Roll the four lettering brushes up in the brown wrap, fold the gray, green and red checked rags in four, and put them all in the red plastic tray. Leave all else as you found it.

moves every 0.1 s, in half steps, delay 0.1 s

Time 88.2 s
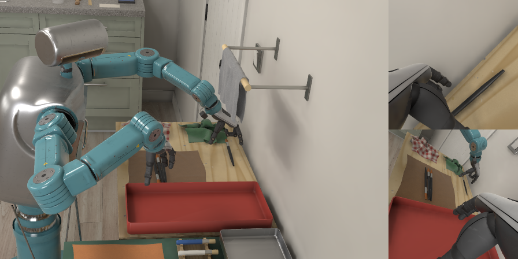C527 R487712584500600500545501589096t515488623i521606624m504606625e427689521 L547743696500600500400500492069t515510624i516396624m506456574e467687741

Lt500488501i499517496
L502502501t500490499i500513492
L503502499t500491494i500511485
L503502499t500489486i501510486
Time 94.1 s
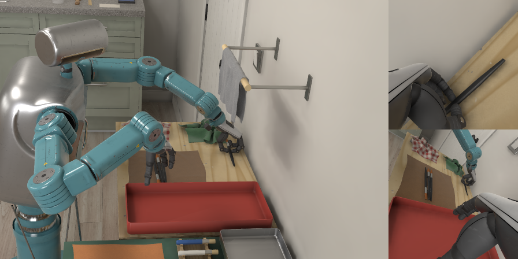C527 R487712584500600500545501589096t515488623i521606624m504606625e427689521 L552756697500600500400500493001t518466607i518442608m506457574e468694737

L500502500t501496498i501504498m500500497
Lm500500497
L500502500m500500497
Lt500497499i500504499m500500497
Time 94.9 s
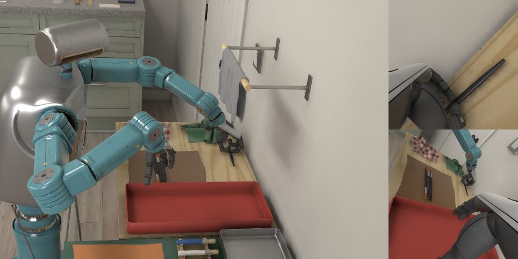C527 R487712584500600500545501589096t515488623i521606624m504606625e427689521 L552756697500600500400500493000t518465606i519444608m506456566e468694737

hold
hold
L499498497i501504498m500499498
L499492494
L498484492
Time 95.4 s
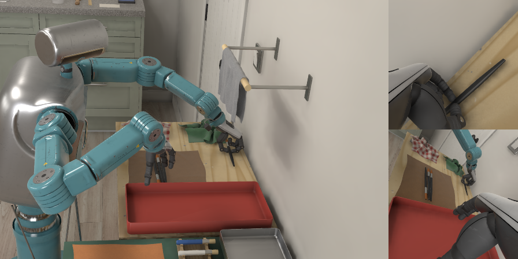C527 R487712584500600500545501589096t515488623i521606624m504606625e427689521 L552755696500600500400500493001t518465606i519444608m506456563e468694737

L499478490
L497476486
L494476484
L488476478500498500500
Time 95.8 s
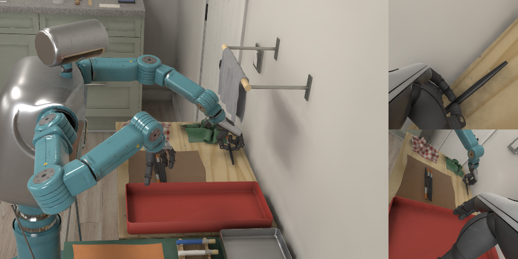C527 R487712584500600500545501589096t515488623i521606624m504606625e427689521 L551750693500600500400500492001t518465606i519444608m506455563e469692736

L483480472
L476484464500498500500
L471486461
L467486456502498501500
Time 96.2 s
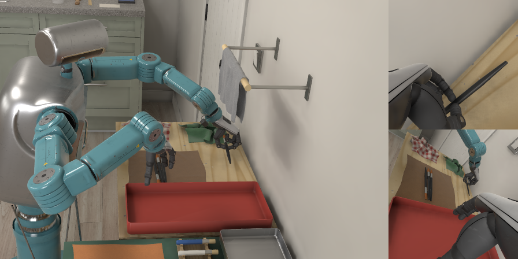C527 R487712584500600500545501589096t515488623i521606624m504606625e427689521 L546746686500600500400500491001t518465606i519444608m506455563e469689735

L462486453502496501500e503480485
L459488453
L457488457500498500500
L451494465499498502500
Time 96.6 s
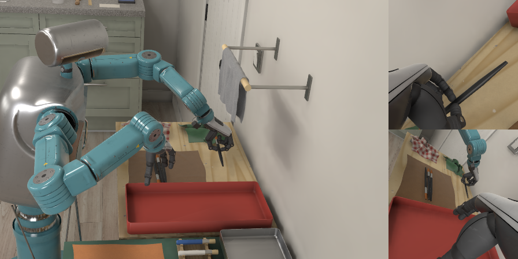C527 R487712584500600500545501589096t515488623i521606624m504606625e427689521 L537744676500600500401500489001t518465606i519444608m506455563e469686733

L445496470499498502500
L443498474500498500500
L442500475500498500500e499488502
L441502477e499486497
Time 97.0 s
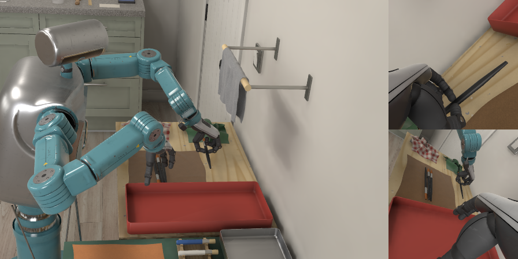C527 R487712584500600500545501589096t515488623i521606624m504606625e427689521 L525743670501600500401501487001t518465606i519444608m506455563e469684733

L440502479501496503500
L440500479
L441500477
L441500477500498500500
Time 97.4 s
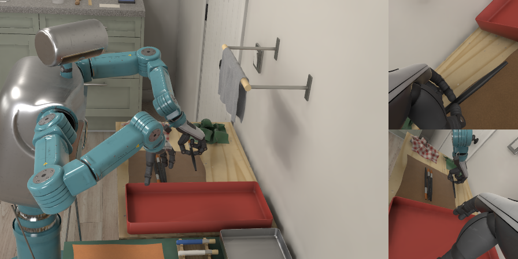C527 R487712584500600500545501589096t515488623i521606624m504606625e427689521 L512743665500600500401500486001t518465606i519444608m506455563e469683732

L440502479
L440502479502498501500e503494481
L442502478502498501500e504492476
L446502480
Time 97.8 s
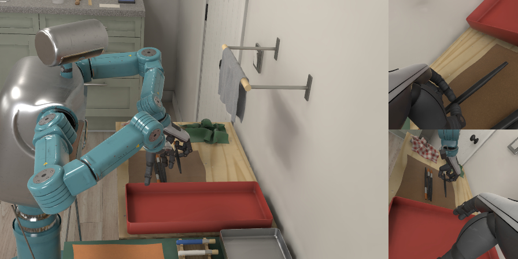C527 R487712584500600500545501589096t515488623i521606624m504606625e427689521 L499744661501600500401501484001t518465606i519444608m506455563e470682729

L448504484499498502500
L451508486
L457510488
L462512492
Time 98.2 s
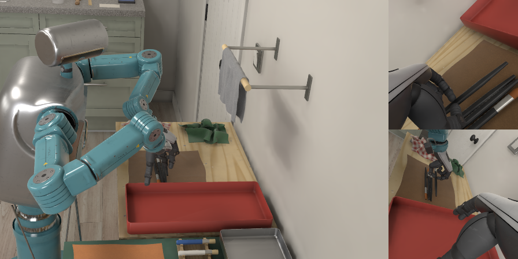C527 R487712584500600500545501589096t515488623i521606624m504606625e427689521 L488745658500600500401500483001t518465606i519444608m506455563e471683725

L466512494
L472512495e501500484
L476510496502500501500e502498487
L482506498
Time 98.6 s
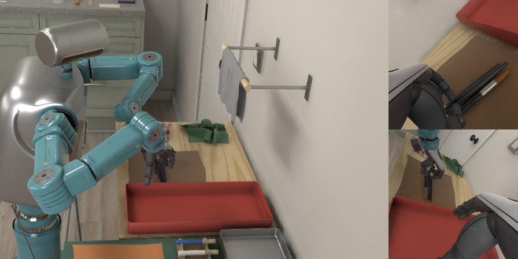C527 R487712584500600500545501589096t515488623i521606624m504606625e427689521 L482747656500600500401500483001t518465606i519444608m506455563e471684722

L487506498
L491504499
hold
hold
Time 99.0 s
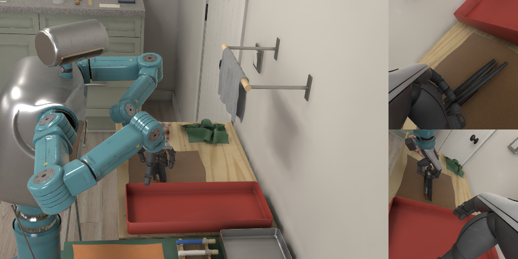C527 R487712584500600500545501589096t515488623i521606624m504606625e427689521 L480748656500600500401500483001t518465606i519444608m506455563e471685721

hold
L502506501500496500500
L501512503498494499500
L501514503498494499500
L502512504501494498500
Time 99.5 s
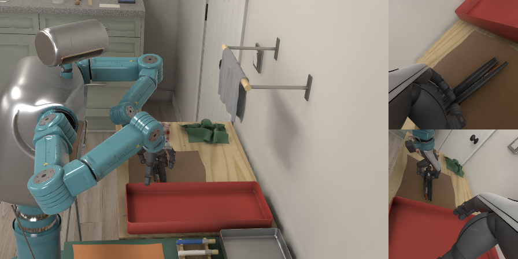C527 R487712584500600500545501589096t515488623i521606624m504606625e427689521 L480750657500600500402500480001t518465606i519444608m506455563e471686721

L502508501
L500502500500500500500
L500500500
hold
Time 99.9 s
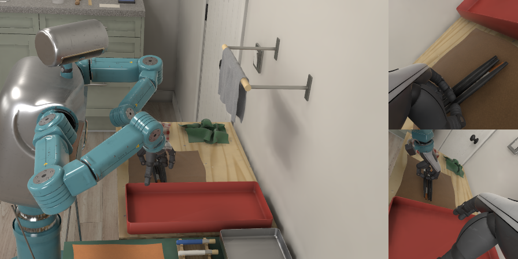C527 R487712584500600500545501589096t515488623i521606624m504606625e427689521 L480751657500600500402500478001t518465606i519444608m506455563e471687721

Lt501498500
Lt500499500i500501499
Lt500501500i500499500
Li500498500
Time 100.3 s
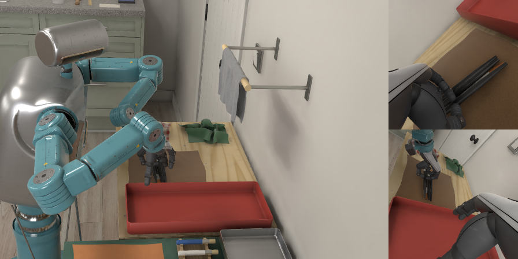C527 R487712584500600500545501589096t515488623i521606624m504606625e427689521 L480751657500600500402500478002t518466606i519443608m506455563e471687721

Lt500502500i500498500
Lt500504500i500495500m500501503
Lt500502500i499495500m500501506
hold
